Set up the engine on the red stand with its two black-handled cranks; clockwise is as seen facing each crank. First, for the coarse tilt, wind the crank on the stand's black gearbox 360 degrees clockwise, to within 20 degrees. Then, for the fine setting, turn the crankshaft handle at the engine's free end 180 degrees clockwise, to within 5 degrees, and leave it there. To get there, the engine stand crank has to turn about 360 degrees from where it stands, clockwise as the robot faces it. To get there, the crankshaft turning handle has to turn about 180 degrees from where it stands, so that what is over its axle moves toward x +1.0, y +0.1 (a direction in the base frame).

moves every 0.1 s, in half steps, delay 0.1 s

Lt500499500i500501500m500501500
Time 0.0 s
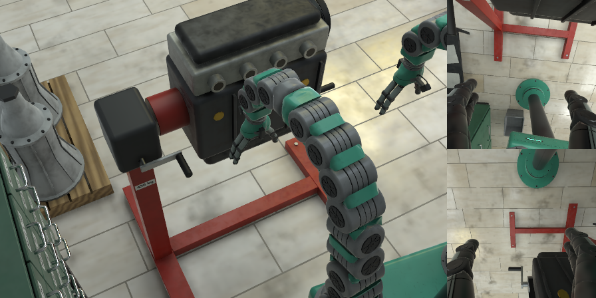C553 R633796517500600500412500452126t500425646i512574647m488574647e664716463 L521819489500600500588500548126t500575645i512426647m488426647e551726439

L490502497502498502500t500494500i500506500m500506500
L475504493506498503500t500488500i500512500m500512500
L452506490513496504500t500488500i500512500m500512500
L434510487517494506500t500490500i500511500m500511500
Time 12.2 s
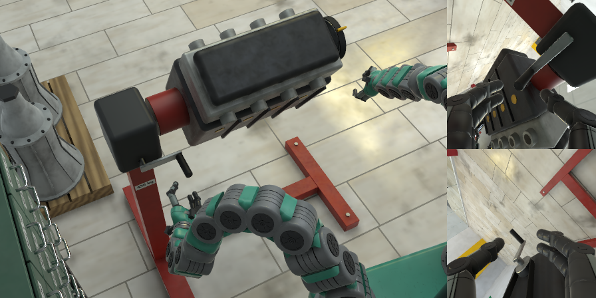C553 R623845581484571568464560429048t500466646i512531647m488531647e646749488 L464849468497522598433427514055t500537645i512465646m488465646e491777403

R468556573530476498500 L473490481494500499500
R464556574530476498500 L487494492
R462552574530474498500e469614541 L496500499500500500500
R460554574530474498500
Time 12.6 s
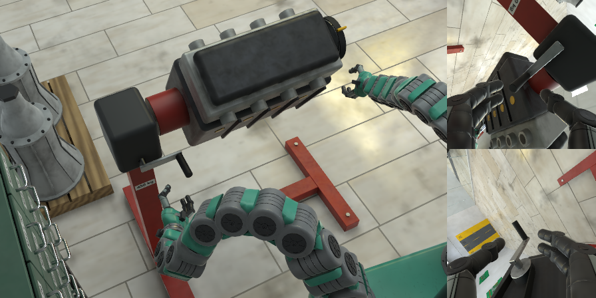C553 R614857599471556578479576438049t500466646i512532647m488532647e634774499 L459848465498526597432429518055t500537645i512465646m488465646e490774400

R462552574530474498500 L500500500
R457552570530472498500
R459548566530472500500
R461544558526474500500e560588571
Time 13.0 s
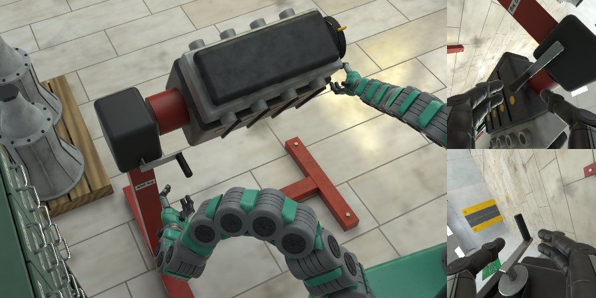C553 R606866612460543581491586450049t500466646i512532646m488532646e637792507 L459848465498526597432429518055t500537645i512465646m488465646e490774400

R463534555524476501500e555570579
R463532557526478498500e550568584
R466532559526476498500e550578584
R463530557526476498500e549586580
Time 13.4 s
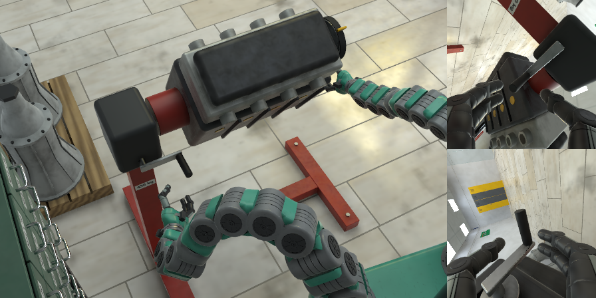C553 R598873624448529580499594465049t500466646i512532646m488532646e648808522 L459848465498526597432429517055t500537645i512465646m488465646e490774400

R465528555526476498500e546594570
R465522555526478500500e539598561
R467522551522482499500
R470520548516486500500
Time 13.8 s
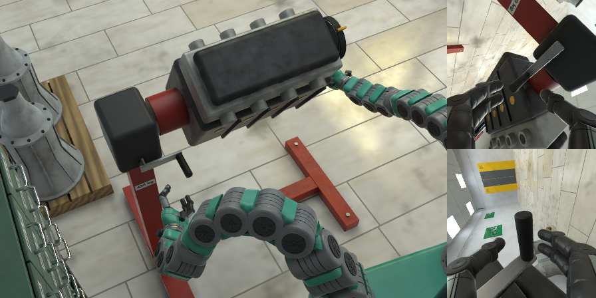C553 R590878636436518574505598481049t500466646i512533646m488533646e657826537 L459848465498526597432429517055t500537645i512465646m488465646e490774400

R475514542
R478510531504498501500
R486502518
R495502507
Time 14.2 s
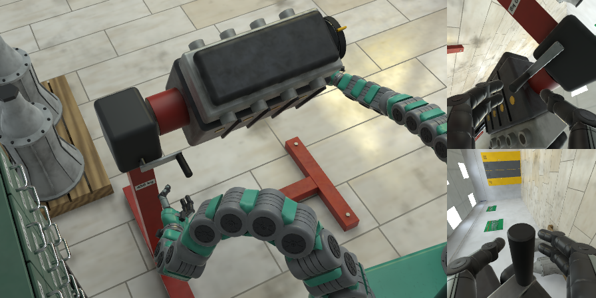C553 R585881644432514572506599487049t500466646i512533646m488533646e658841543 L459848465498526597432429517055t500537645i512465646m488465646e490774400

hold
hold
R500500502
Rt500501500
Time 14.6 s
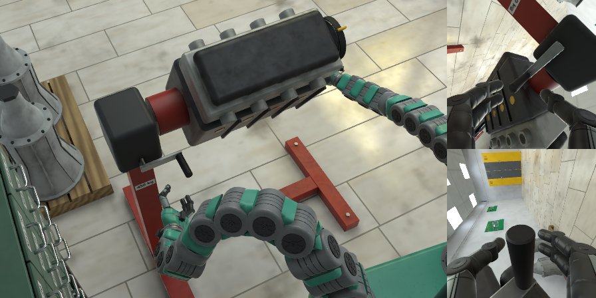C553 R585881644432513572506599487049t500466646i512533646m488533646e658842544 L459848465498526597432429517055t500537645i512465646m488465646e490774400

Rt500505500i500495500m500495500
hold
Rt500505500i500495500m500495500
Rt500506500i500495500m500495500
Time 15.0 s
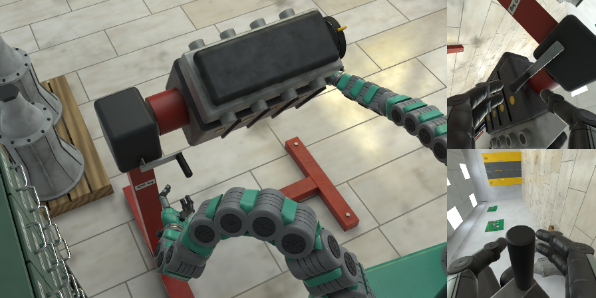C553 R585881644432513572506599487041t500471646i512529647m488529647e658843544 L459848465498526597432429517055t500537645i512465646m488465646e490774400

Rt500506500i500495500m500495500
Rt500506500i500495500m500495500
Rt500506500i500495500m500495500
Rt500506500i500495500m500495500
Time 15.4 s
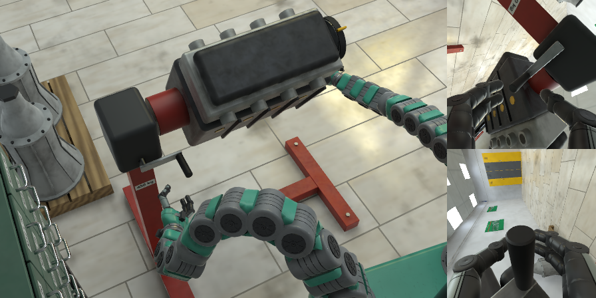C553 R585881644432513572506599487027t500478646i512523646m488523646e658843544 L459848465498526597432429517055t500537645i512465646m488465646e490774400

Rt500506500i500495500m500495500
Rt500506500i500495500m500495500
Rt500506500i500495500m500495500
Rt500506500i500495500m500495500
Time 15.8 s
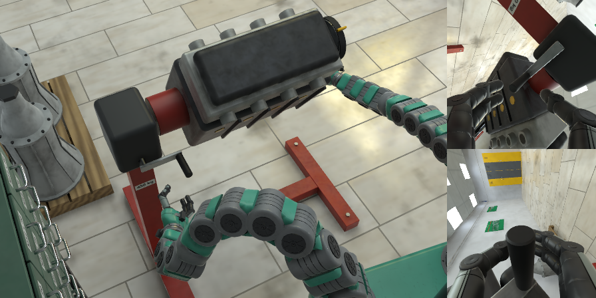C553 R585881644432513572506599487014t500486646i512517647m488517647e658843544 L459848465498526597432429517055t500537645i512465646m488465646e490774400

Rt500506500i500495500m500495500
Rt500506500i500495500m500495500
Rt500506500i500495500m500495500
Ri500495500m500495500
